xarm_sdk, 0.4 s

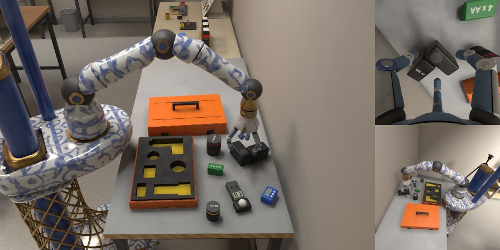R 576 -283 87, 0 0 -100, -20 98 0, 83, tips 0 -50 147, 43 25 147, -43 25 147. Base. Camera -28 -1009 916, 35 70 -62, 89 -46 -2
arm.set_servo_cartesian([576.5, -282.8, 87.4, 179.9, -0.2, -168.6])
arm.set_gripper_position(499)
arm.move_thumb(0.0, -50.1, 146.8)
arm.move_index(42.9, 24.6, 146.8)
arm.move_middle(-42.9, 24.6, 146.8)
base.move(0.0, 0.0, 0.0)

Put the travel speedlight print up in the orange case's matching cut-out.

arm.set_servo_cartesian([578.5, -284.0, 54.6, 179.8, -0.3, -169.1])
arm.set_gripper_position(310)
arm.move_thumb(0.0, -32.8, 146.8)
arm.move_index(28.2, 16.4, 146.8)
arm.move_middle(-28.1, 16.4, 146.8)
base.move(0.1, 0.1, 0.0)
